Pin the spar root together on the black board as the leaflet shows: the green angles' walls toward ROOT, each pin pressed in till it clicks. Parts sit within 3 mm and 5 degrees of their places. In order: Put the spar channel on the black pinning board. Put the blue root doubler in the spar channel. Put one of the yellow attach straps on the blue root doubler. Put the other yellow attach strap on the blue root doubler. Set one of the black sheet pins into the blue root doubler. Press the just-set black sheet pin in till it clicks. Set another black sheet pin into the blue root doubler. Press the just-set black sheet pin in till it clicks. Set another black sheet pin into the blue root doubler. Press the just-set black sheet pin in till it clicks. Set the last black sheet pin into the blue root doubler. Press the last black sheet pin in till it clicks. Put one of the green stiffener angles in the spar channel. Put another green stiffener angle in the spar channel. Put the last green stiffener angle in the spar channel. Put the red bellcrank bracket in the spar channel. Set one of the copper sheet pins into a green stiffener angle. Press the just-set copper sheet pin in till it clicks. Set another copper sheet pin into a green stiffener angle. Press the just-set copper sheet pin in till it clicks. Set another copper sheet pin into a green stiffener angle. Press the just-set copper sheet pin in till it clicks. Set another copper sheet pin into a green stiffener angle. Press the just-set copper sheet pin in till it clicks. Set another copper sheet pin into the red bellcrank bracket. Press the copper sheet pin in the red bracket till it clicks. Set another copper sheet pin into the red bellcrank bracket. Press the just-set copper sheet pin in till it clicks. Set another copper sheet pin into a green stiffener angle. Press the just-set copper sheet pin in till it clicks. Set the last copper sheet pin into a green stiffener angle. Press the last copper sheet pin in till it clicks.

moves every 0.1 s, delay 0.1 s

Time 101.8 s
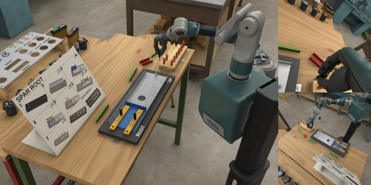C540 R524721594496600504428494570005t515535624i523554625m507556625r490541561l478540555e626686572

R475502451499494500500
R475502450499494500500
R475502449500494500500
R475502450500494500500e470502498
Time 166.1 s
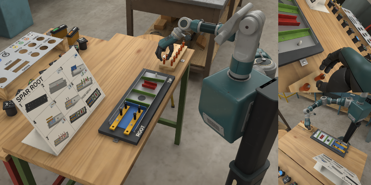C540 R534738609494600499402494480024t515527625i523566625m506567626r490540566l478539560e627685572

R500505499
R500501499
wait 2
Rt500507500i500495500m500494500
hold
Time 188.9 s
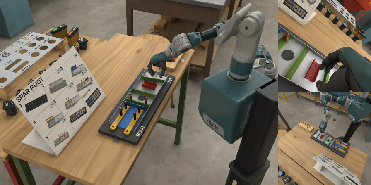C540 R522726561498600500408498539024t515527624i524566625m506567625r490540566l479539560e627668572

R514500550501501501500
R514500550
R515500550501500501500
R514501550
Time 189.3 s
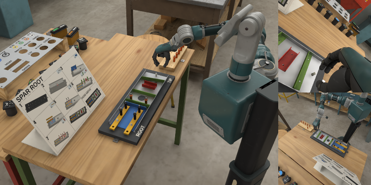C540 R529726583497600501408497540024t515527624i524566625m506567625r490540566l479539560e636670570

R514501550e507503499
R514502550501500501500e503505500
R514504550e501507500
R514507546
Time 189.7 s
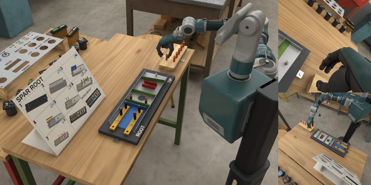C540 R535726606495600502408495540024t515527624i524566625m506567625r490540566l479539560e637672570

R509515531
R504525515
R501525504
R500520499
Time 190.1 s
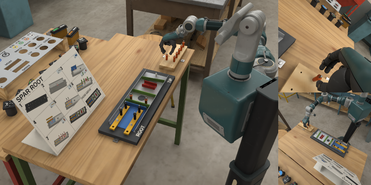C540 R538735619495600502409495540024t515527624i524566625m506567625r490540566l479539560e635677571

R500511497
hold
R500500498
hold
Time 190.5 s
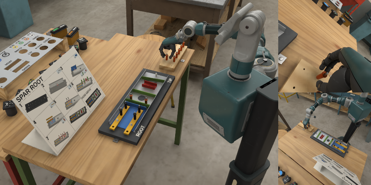C540 R538739619495600502409494540024t515527624i524566625m506567625r490540566l479539560e635679571

Rt500502500i500497500m500497500
Rt500505500i500495500m500495500
Ri500495500
Rt500504500i500495500m500495500
Rt500504500i500495500m500495500
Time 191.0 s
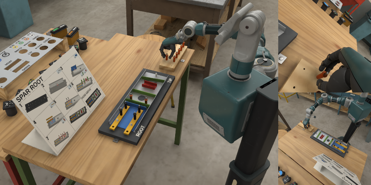C540 R538739619495600502409494540015t515532624i524561625m506562625r490540566l479539560e635679571

Rt500504500i500495500m500495500
Rt499504500i500495500m500495500
Rt499505500i500495500m500495500
Rt499500500i500494500m500497500
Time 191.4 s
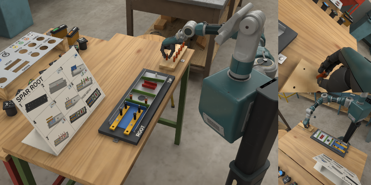C540 R538739619495600502409494540006t515535625i524556626m506556626r490540566l479539560e635679571

Rt500504499i499498499m500498499l500500499
R499497498t501506498m500498498r500500498l500500498
R499482498t501509498i499498499m500496499r500500497l500500497
R498465496t501508498m500496499
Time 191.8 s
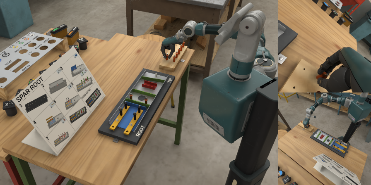C540 R538738619495600502409495540005t515536625i524555626m506556625r490540565l479539559e635678571

R492457486t501506499r500500497l500501498e501479499
R485460475
R477476463
R473494455500500500500
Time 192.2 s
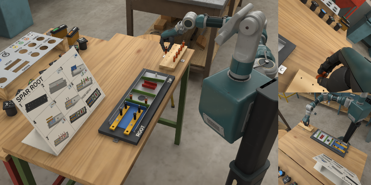C540 R534721611495600503409494540004t516536625i524554626m507555626r490540562l478540556e634670571

R472505452
R472507452e484495502
R472508452
R471507451
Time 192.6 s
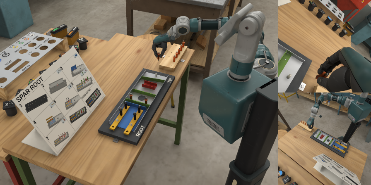C540 R522723591495600502408494540004t516536625i524555626m507555626r490540561l478540556e627668572

R472508451
R472508452e471501501
R472508452e466499499
R472508452
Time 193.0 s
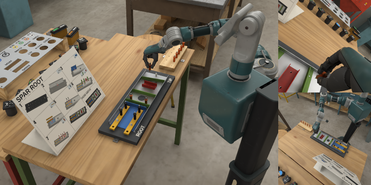C540 R509727571495600502408495540004t516536625i524555626m507555626r490540561l478540556e614668572

R473508454
R476509458
R482513468
R489514480
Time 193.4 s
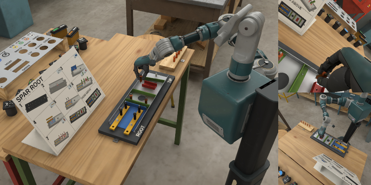C540 R498731552495600502408495540004t516536625i524555626m507555626r490540561l478540556e599671570

R495510490
hold
hold
hold
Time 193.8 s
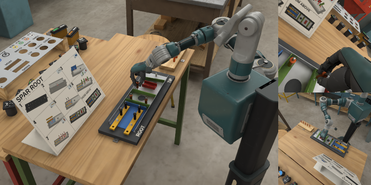C540 R496735549495600502408495540004t516536625i524555626m507555626r490540561l478540556e597673570

R500501499501499498500t499506498r500501499l501500499
R499502499502499496500
R499502499502500497500
R500503498e497496499
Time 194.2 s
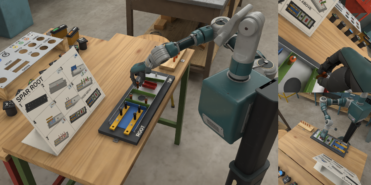C540 R496736549499600504408498539004t515536625i524554626m507555626r490541561l479540555e595672569

R500503499e497498499
R500503499e499503500
R500503498e499504500
hold
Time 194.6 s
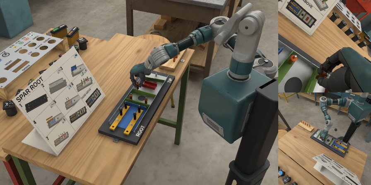C540 R496737549499600504408498539004t515536625i524554626m507555626r490541561l479540555e595672569

R499501497
hold
hold
R500500499
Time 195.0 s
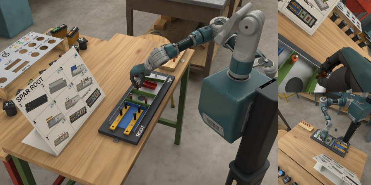C540 R496737548499600504408498539004t515536625i524554626m507555626r490541561l479540555e594672569

hold
hold
R500501499t501511497i499495498m499494497
R500502499t502517494i498492497m499491495r500501499l500500499
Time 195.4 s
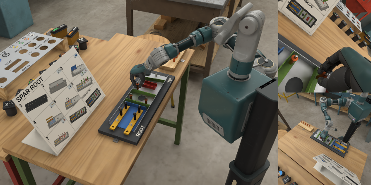C540 R496737549499600504408497539004t515536625i524554626m506555626r490541561l479540555e594672569

R501503498t502520493i498491497m499490495r500501497l500501498
R501505498
R501506499i498491496r500501497l500501498
R500506499l500501498
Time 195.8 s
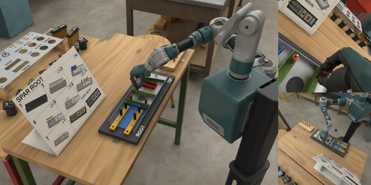C540 R497739549499600504408497539001t516538624i525553626m506555626r490542558l479541553e594673569

R500504499
hold
hold
R500502498t500509497i498496499m500495498
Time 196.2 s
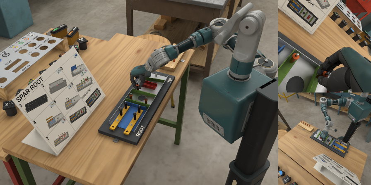C540 R496739549499600504408497539000t516538624i525552625m506555625r490543557l478542551e594674569

R499500498t500499500i500500501m500499500
R499499499i500501500m500501500
R500498499t500499500i500501499m500502500
R500491499t500499500i500502499m500503500
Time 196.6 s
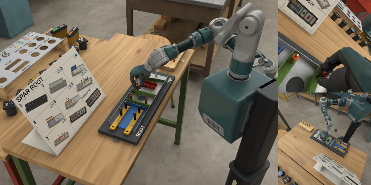C540 R496739549499600504408498539004t516536625i525554626m506556626r490543557l478542551e594673569

R500482498t500498500i500503500m500503500
R502479497498500500500t500492499i500510499m500508499r500499502l500498502
R506481496496500499500t499490499i499512499m500510499r500497504l500499503
R510489495497500499500t499493500i499509500m500507500r500498506l501497504
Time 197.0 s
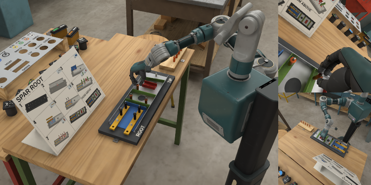C540 R498731548499600501408499540019t515529624i525563625m506564625r490541559l478540553e596670570

R511496494t500498500l501499505e510494502
R507503496t500501500i499500501m501499500l500500503
R502506497500500500500r500500502l500500503
R499508498r500500502
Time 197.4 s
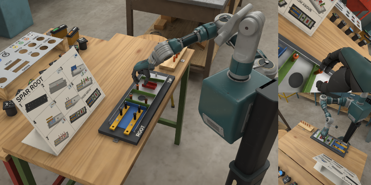C540 R501732547500600500408500540025t515527624i524567626m506567625r490540563l478540558e599669570

R499508498
R500508499r500500502l500500501
R501509499
R501509500
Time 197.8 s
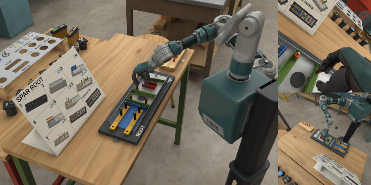C540 R501734547499600500408499539024t515527624i524566625m506566625r490540566l479539559e599671570

R501511500m500501500
R501513500m500502501
R501513500
hold
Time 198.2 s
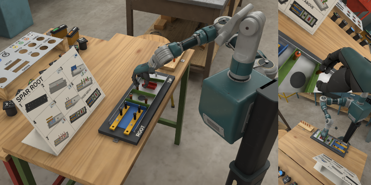C540 R500736547498600500408498539022t515527624i523563625m506564624r490540566l478539559e599672570

Ri501504501m500504501
hold
R502511499i501505501m500505502
R502510499i501506502m500505502
R501504498i501507502m500506502
R501497497
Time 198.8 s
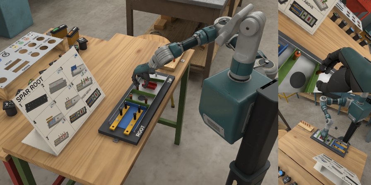C540 R501736547499600500408499539024t515527624i524565625m506567625r490540566l478539559e599672570

R500490498i501507502m500505502
R500483500i500504501
R507477507i499499500m500499500e513485502
R515477518i499496499m500497499e522485503
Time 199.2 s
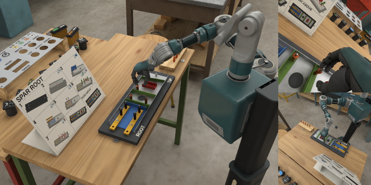C540 R502730548499600500408500539028t515527624i524571626m506570627r490540566l478539559e601668570

R524486531m500496499e535493505
R529496539500500501500e542502505
R532501543i500499500e543504503
R532502543501500501500e542505501
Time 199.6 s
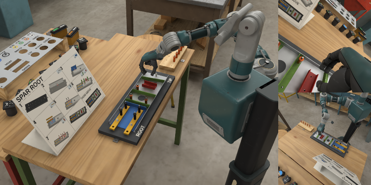C540 R514726564498600500408499540025t515527624i524567625m506567626r490540566l478539559e618667572

R531503543e539506499
R531503542e535505497
R531504543500500501500e532506496
R532503543e529505495
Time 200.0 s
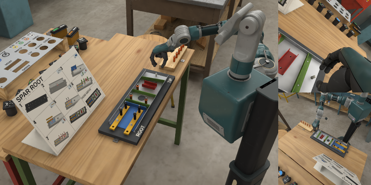C540 R527727584497600501408497539024t515527624i524567626m506566626r490540566l478539559e633669571

R532503543
R532503542501500501500
R531503542
R530506540
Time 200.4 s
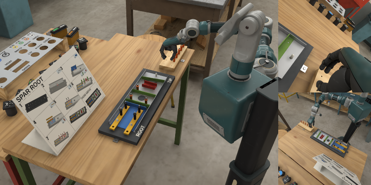C540 R541729603495600501408495540024t515527624i524567626m506566626r490540566l478539559e644672569

R523511531
R516517520501500500500
R507519509e501506500
R502518502e498505501
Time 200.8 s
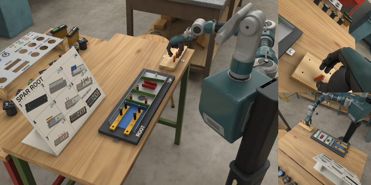C540 R549735614495600502408494540024t515527624i524567626m506566626r490540566l478539559e646676568

R499511498e498504501
R499504498e500502500
hold
R500499498
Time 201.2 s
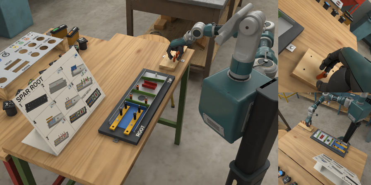C540 R549739614495600502408494540024t515527624i524567626m506566626r490540566l478539559e646676568

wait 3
R499499498
hold
hold
R500499498
hold
Rt500504500i500494500m500495500
R500500499500500501500
Rt500504500i500494500m500494500
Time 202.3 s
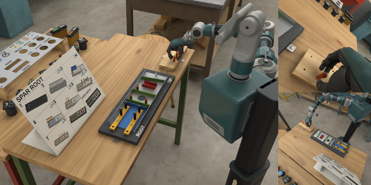C540 R549739614494600502408494540018t515530624i524562626m506563626r490540566l478539559e646676568

Rt500504500i500494500m500494500
Rt500504500i500494500m500494500
Rt500504500i500494499m500494499
Rt500504500i500493499m500494499
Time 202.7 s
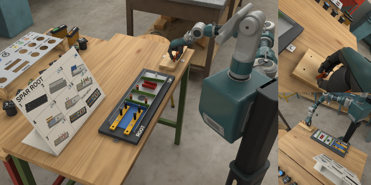C540 R549739614494600502408494540006t515534624i524555625m506556625r490540566l478539559e646677568

Rt500499500m500494500
R499490498t500504498i499499499m500499499r500500499
R499475497t500506498r500500497l500500498
R495467488l501500497
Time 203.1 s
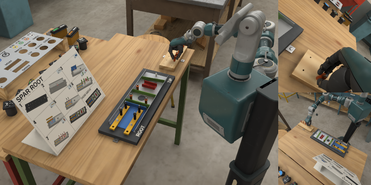C540 R548734614494600502408494540005t515534624i524554625m506555625r490540565l478539559e647675568

R488472473t500505499r500500497
R482483461t501503499m500498499l501501498e498489500
R478494454
R478501452r499501498l500501499
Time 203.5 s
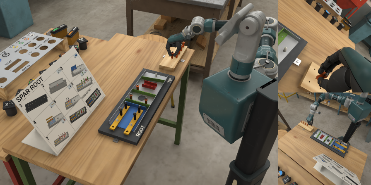C540 R542726599494600502408494540005t515535624i523555625m506555625r491540562l479540556e646671568

R478503451
R478503451
R478503451e481496505
R478503452
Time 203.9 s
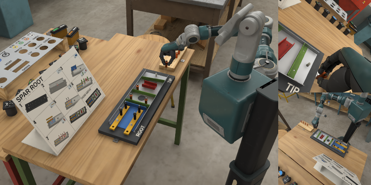C540 R532728578494600502408494539005t516535624i523555625m506555625r490541561l479540555e639670570

R478503452
R478503451
R478503451
R478503452e463501503
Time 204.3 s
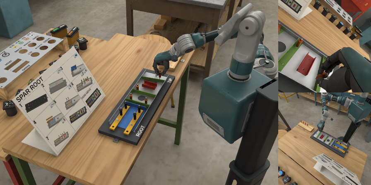C540 R522730555495600502408494539005t516535624i523555625m506555625r490541561l479540555e626671572

R478503453e460499501
R482507460e465504500
R488512473
R495512485
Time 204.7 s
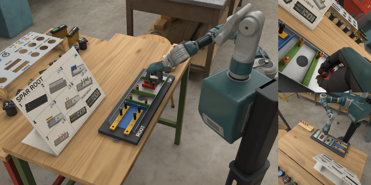C540 R515733542495600502408495539005t516535624i523555625m506555625r490541561l479540555e612672572

R499506494t499503500i500498500
hold
hold
hold
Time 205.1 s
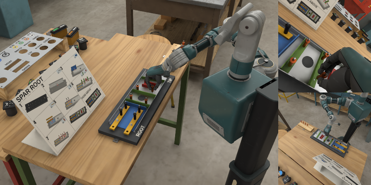C540 R515734540495600501408495539005t515535624i524555625m506555625r490541561l479540555e611673572

R499503500498500498500
R498506501496500496500
R498506501
R499504499
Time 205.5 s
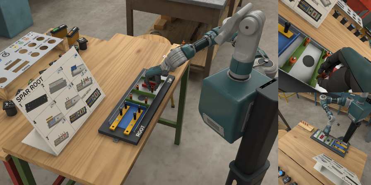C540 R514737541498600498408499539005t515535625i524555626m506555625r490541561l479540555e610674572

R500503498
R500501497
R500501497
R500501498
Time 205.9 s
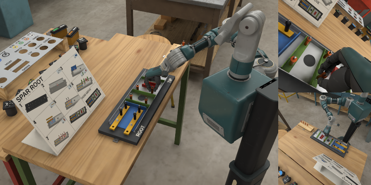C540 R514737540498600498408499539005t515535625i524555626m506555625r490541561l479540555e609674572

hold
Rt501504498
hold
hold
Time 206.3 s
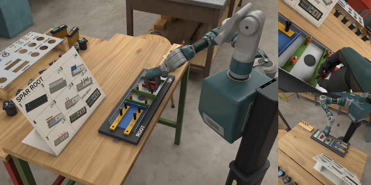C540 R515737540498600498408499539005t515535624i524555626m506555625r490541561l479540555e610674572

R500501499t501505499i499498499
Rt501510497i499495498m500495498l500500499
R500503498t502516495i498492497m499492497r500501498l500500498
R500505498r500501497
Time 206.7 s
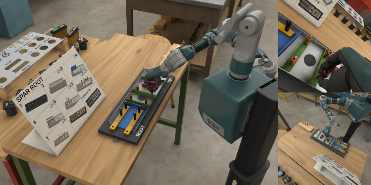C540 R514738541498600498408499539003t516536624i523554625m506555625r490541560l478541554e610675572

R501506498l500501498
R501507498t501515495r500501498l500501498
Rr500501498l500501498
Rt501514495m500493496
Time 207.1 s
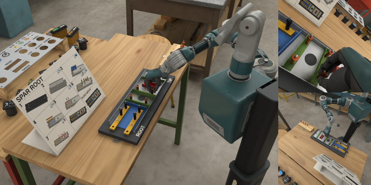C540 R515739540498600498408499539002t516537624i523554625m505554625r490542557l478542552e610676572

hold
hold
R500501498t500507498i499496499m500496499
R499499499t500499500i500499500m500499500
R499499499i500501500m500501500
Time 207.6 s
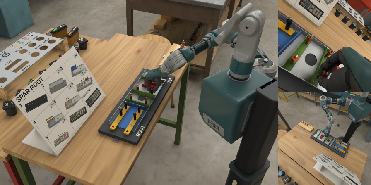C540 R514739541498600498408499539004t516535624i524555626m506555625r490543556l478542551e609676572

R500497498t500499500i500502500m500502500
R500490498t500499500i500503500m500503500
R500482498t500498500i500503500m500503500
R502479497501500499500t500491500i500510499m500510499r500499502l501498502e502484500
